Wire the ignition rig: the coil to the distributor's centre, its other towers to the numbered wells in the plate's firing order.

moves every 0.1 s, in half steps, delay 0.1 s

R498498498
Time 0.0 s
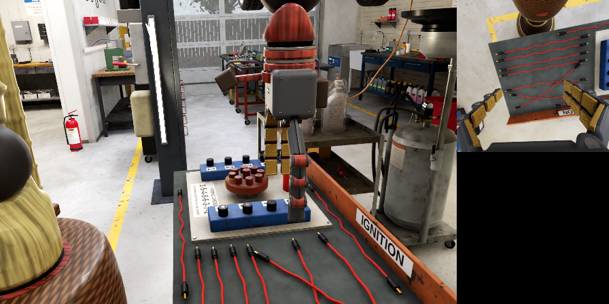C521 R521562357500600499498501600132e429444368

R498492498
R498476500e506484500
R498458500e504466500
R498444500e504454500
R496446498e504456500
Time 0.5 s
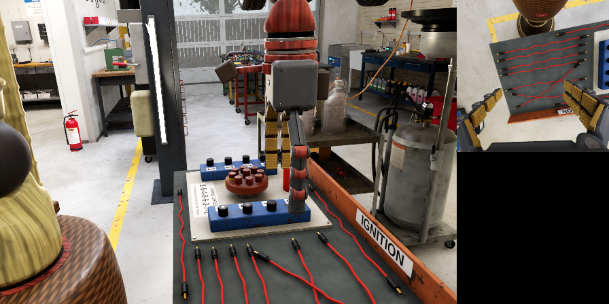C521 R522558357500600499498501600132e428441368

R498452498e506458500
R498464498e512460498
R498480498e514470498
hold
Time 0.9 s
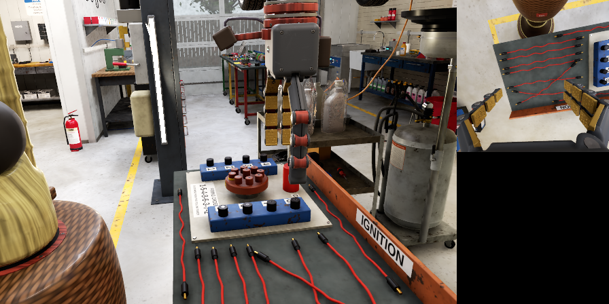C521 R521548357500600499498501600132e429431368

hold
hold
hold
hold
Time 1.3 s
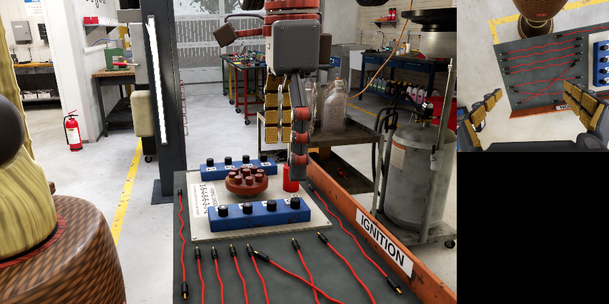C521 R521548357500600499498501600132e429430368

B500501500
B498506501
B495514501
B493523502
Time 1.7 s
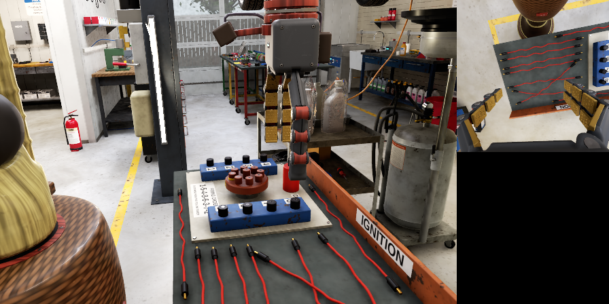C521 R521548357500600500498500600132e428430369

B491531502
B488538503
B486544504
B485549504
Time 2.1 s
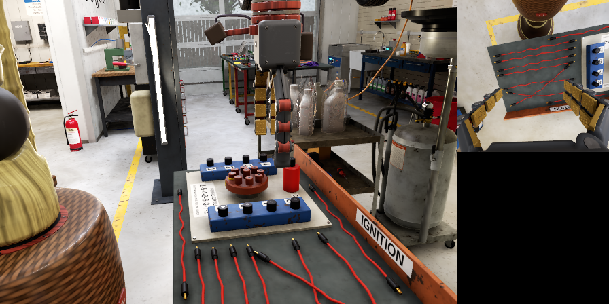C521 R517548372500600500497500600132e423430385

B484553504
B483556504
B482557505
B482556505
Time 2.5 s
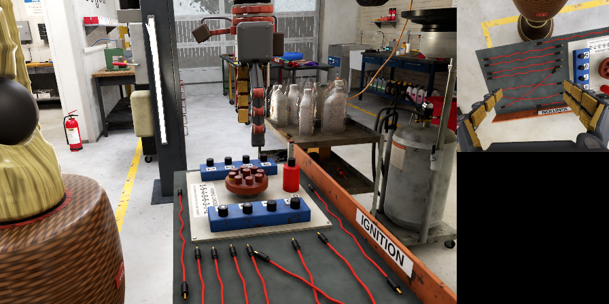C521 R511548392500600500496500600132e418430401

B483554505
B484552504
B485548504
B487543504
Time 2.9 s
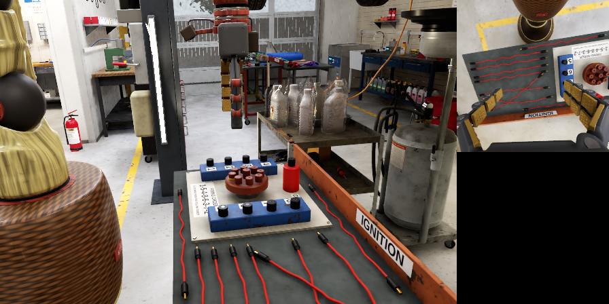C521 R504548416500600499495501600132e411430423

B489536503
B491529502
B493520502
B496512501
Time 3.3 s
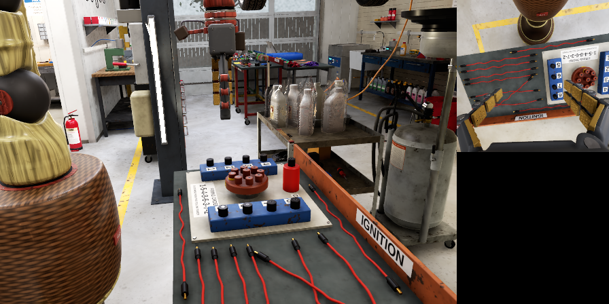C521 R498548432500600499494501600132e406430439

hold
hold
hold
hold
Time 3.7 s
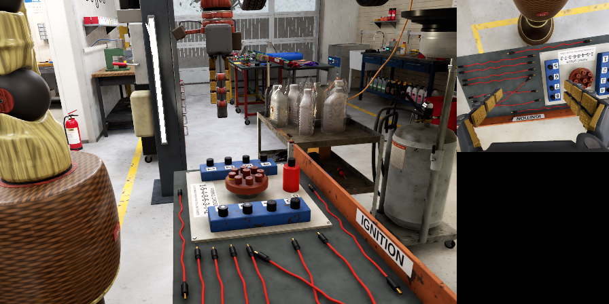C521 R497548434500600499494501600132e405430442

hold
hold
hold
hold
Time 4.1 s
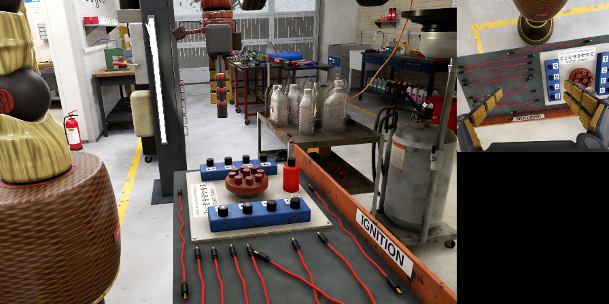C521 R497548434500600499494501600132e404430442

hold
R510506498500494500460
R526518501500486500460
R550538504502466500460
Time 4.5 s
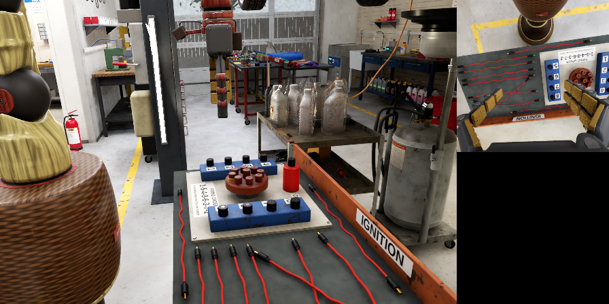C521 R499549434500600499492501600132e407431442

R570552505502446498500
R586572506502430496500
R594586507502422496500
R598598507502420496460
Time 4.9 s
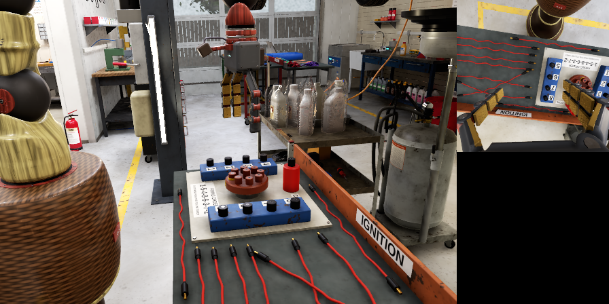C521 R514561436500600501454499589122e427439441

R598600505502422496460
R596600505504424494460
R596600507504424494460
R596600507502426494460
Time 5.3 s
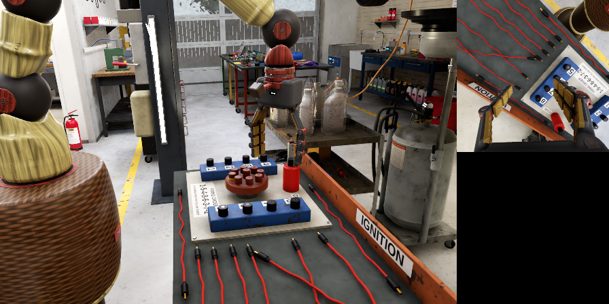C521 R534582438499600503415498553091e450454440

R594602507502426494460
R594604507502428494460
R588606506502432496460
R570600505502444496461
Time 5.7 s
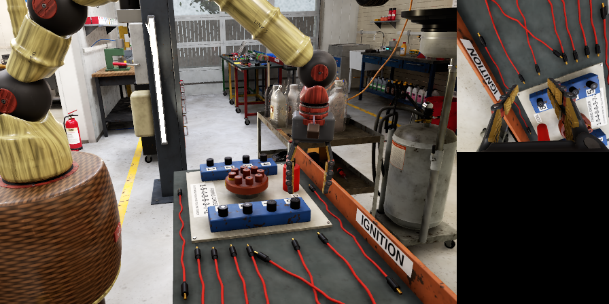C521 R551600439498600504401498510065e465469440

R548590502502456496500
R524566501502472494500
R508542500500484496500
R500518500500492496500
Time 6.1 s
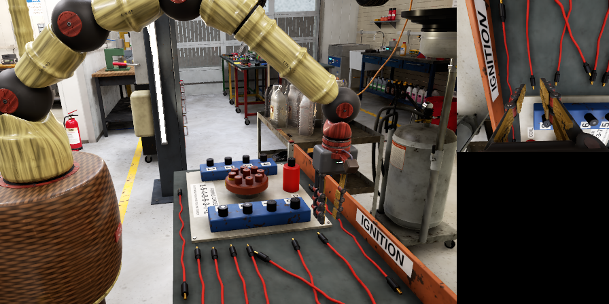C521 R562620440498600505403499477026e478488439

hold
hold
hold
hold
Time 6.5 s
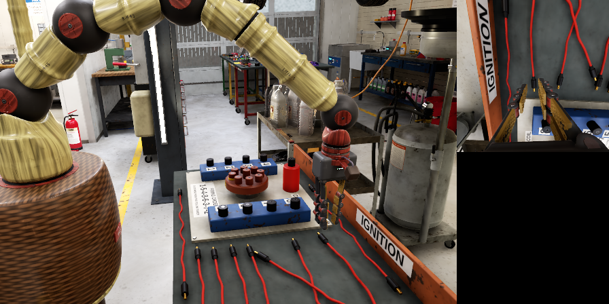C521 R562622440499600505403500475026e478489439

hold
R494494498
hold
hold
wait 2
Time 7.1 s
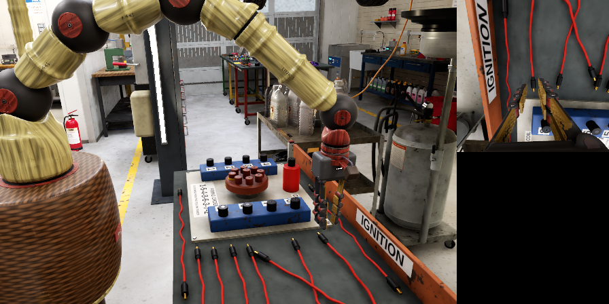C521 R562622440499600505403500475026e478488439

R496522498
R494548498
R492562498
R498552500
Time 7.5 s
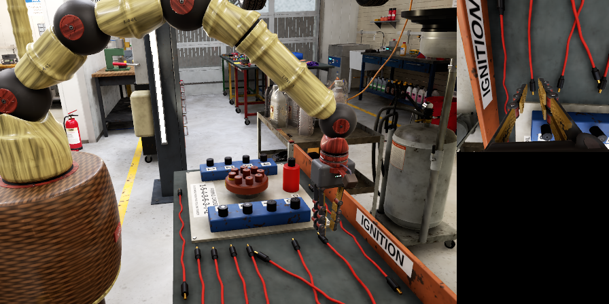C521 R561630440498600505403500475026e480493439

R498538500
R496528502
R496514500
hold
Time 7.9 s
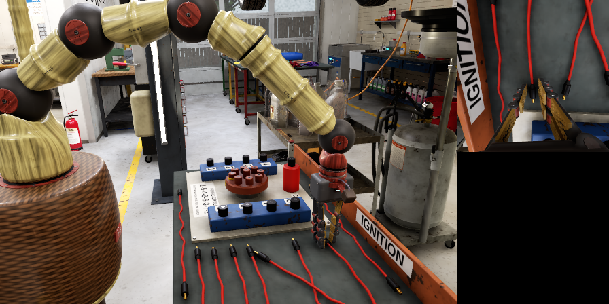C521 R561637440499600505403500475026e482498439

hold
R498496500500500500474
hold
hold
hold
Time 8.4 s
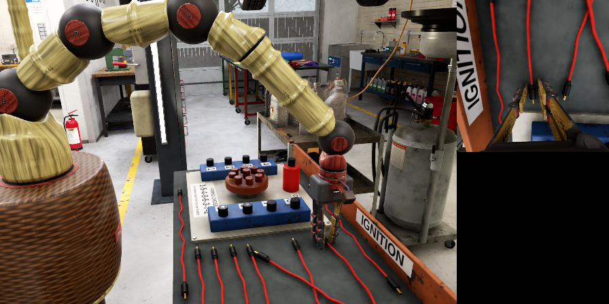C521 R561637440499600505403500475026e482498439

hold
hold
hold
hold
hold
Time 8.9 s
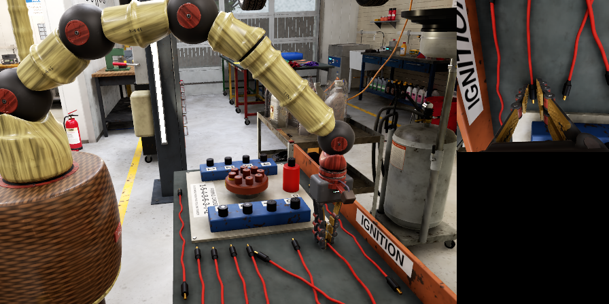C521 R561637440499600505403500475015e482498439

hold
hold
hold
hold
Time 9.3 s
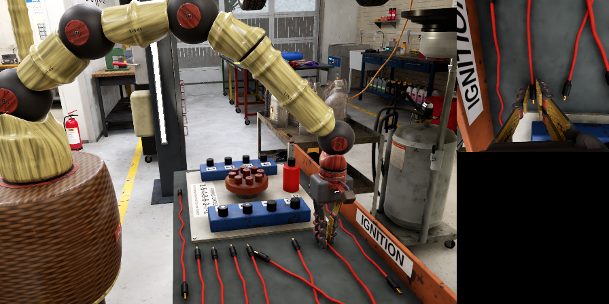C521 R561637440499600505403500475014e482498439

hold
hold
hold
R498482498
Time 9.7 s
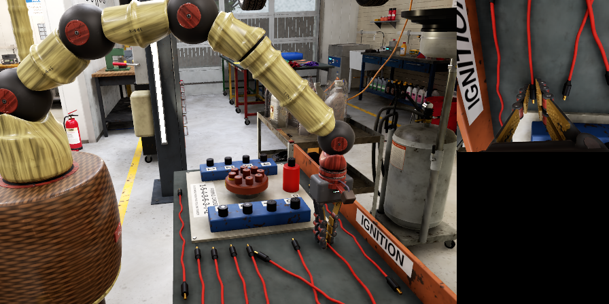C521 R561637440499600505403500475014e482498439

R498464498498500498500
R500436504492498496500
R499420516484494491500
R502414540473490485500
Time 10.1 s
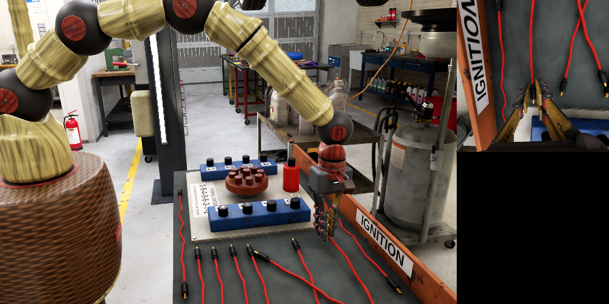C521 R562627441502600500404502473014e478489442

R499426564463488478500
R490440584457486476500
R479448591455484474500
R469454593455484474500
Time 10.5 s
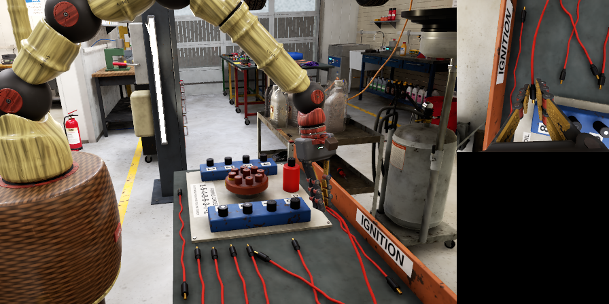C521 R560614456519595475408509463014e469478459

R465454592457484474500
R463454594457484474500
R463454594457484474500
R461456596457484472500
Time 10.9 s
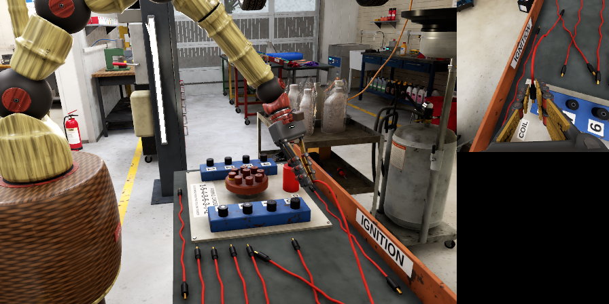C521 R554606473537582455414512451014e461475473

R459458594457484472500
R455460594457484474500
R451462592457486474500
R447464592457486474500
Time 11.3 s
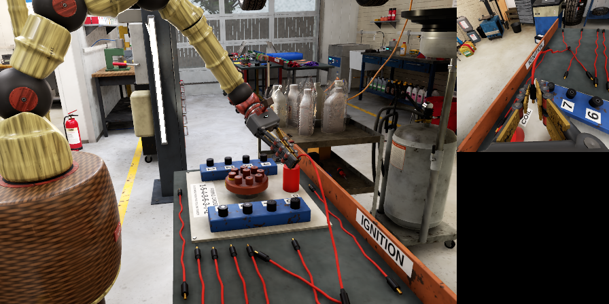C521 R545597494558554439423511437014e449480495

R442472587455484474500
R430484579455484474500
R419500568457486474500
R420524548463488476500
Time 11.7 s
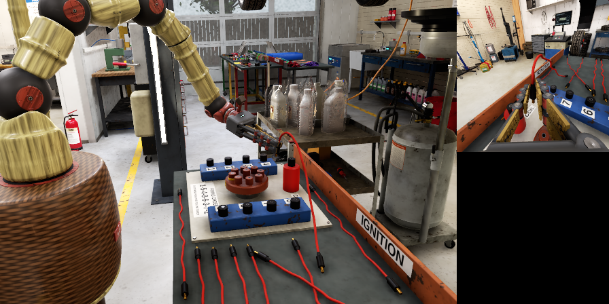C521 R534594510571527435431505428014e444488507

R433544529469490480500
R459550510479494487500
R482540499488496493500
R496520496
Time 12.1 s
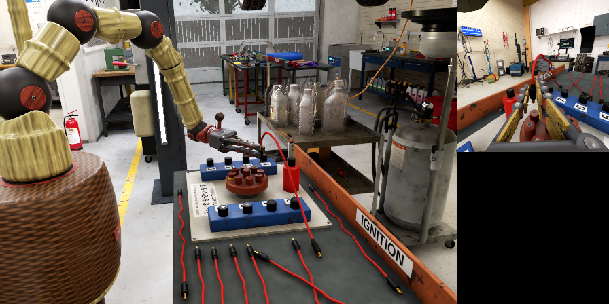C521 R523602516577506436436499423014e439504519

hold
R496498496
hold
hold
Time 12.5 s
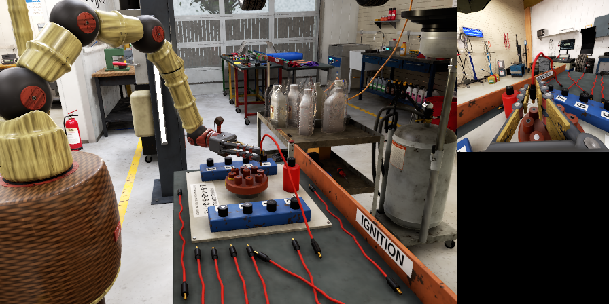C521 R523604516577506437437499423014e439507520

hold
hold
hold
hold
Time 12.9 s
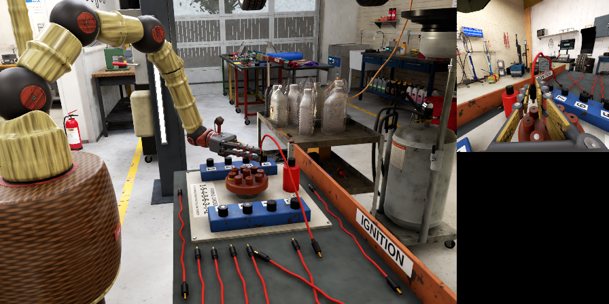C521 R523604516577506437437498423014e439507520

hold
hold
R496508498498500498500
R496520498
R496522498496500498500
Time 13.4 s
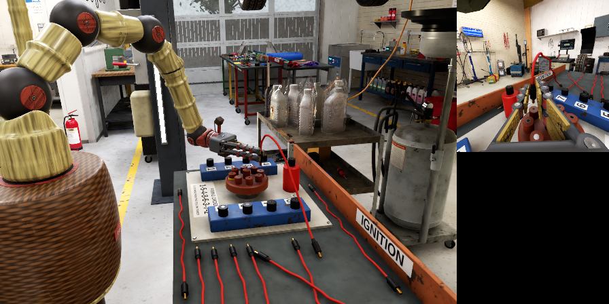C521 R522606515577505436436498423014e440509521

R498512500
R496508498
R496508498
hold
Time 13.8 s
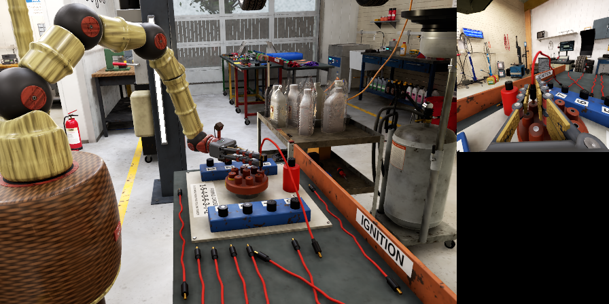C521 R522609516577504436436498423014e440512522

R498502498
R498500496502500502500
hold
hold
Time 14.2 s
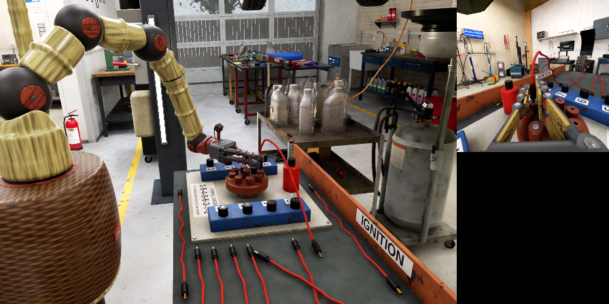C521 R522610516577503437437498423014e440513522

hold
R498506496502500502500
R498514494504500504500
R498520494
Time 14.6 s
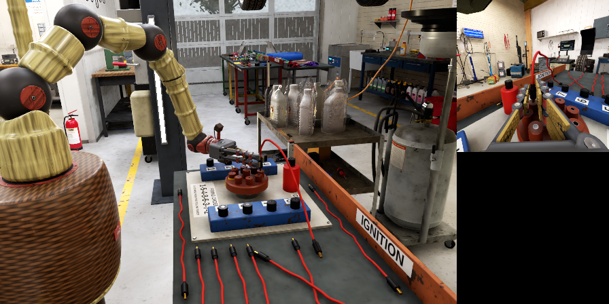C521 R522610516577504437437498423014e440513522

R498524492504500506500
R496526492
R496530490504500508500
R496534490504500508500
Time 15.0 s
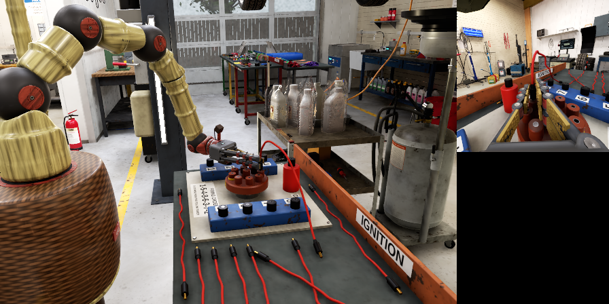C521 R522611516577505437437499423014e441514522

R496534490506500510500
R496528490
R496526490504500508500
R496516494500500504500
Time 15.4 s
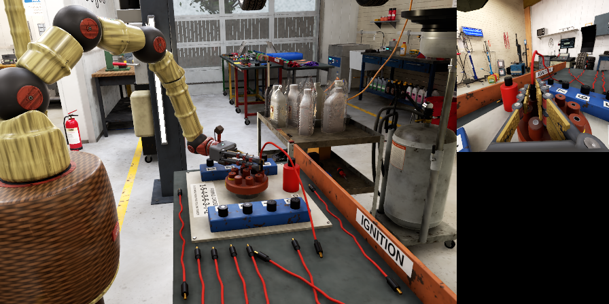C521 R523612516577506437437499422014e441515522

R496504496498500500500
R496496498498500500500
R498492498498500500500
R498490498
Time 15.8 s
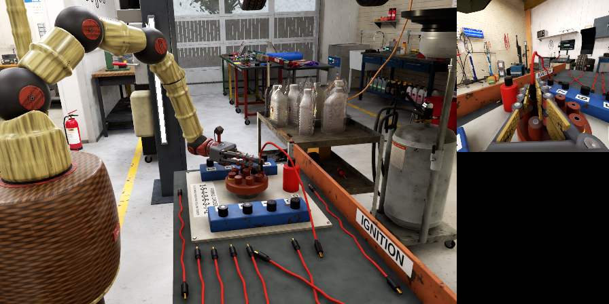C521 R522612516577504437437498423014e441515522

R496490498500500498500
hold
hold
R498492498500500498510
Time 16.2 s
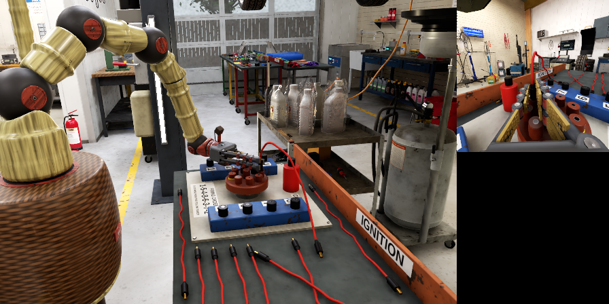C521 R523612516577504437437498423014e441514522

R498496498500500498509
hold
R496494498500500500500
R488492505
